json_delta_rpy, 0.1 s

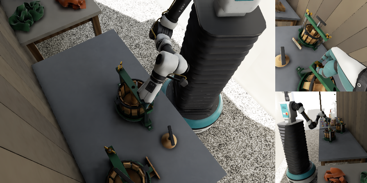R 437 -424 244, 1 -5 -100, 77 -64 4, 7, tips 15 31 124, 15 63 125, 7 45 65, -10 42 59, -21 41 53. Base. Camera 846 -474 1104, -48 0 -87, 2 100 -1

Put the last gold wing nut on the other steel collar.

{"arm": {"position": {"x": 0.1, "y": 0.0, "z": -0.9}, "grip": 0.00, "thumb": {"thumb_x": -0.3, "thumb_y": 1.4, "thumb_z": -0.7}, "index": {"index_x": 0.4, "index_y": -1.1, "index_z": -0.6}}}
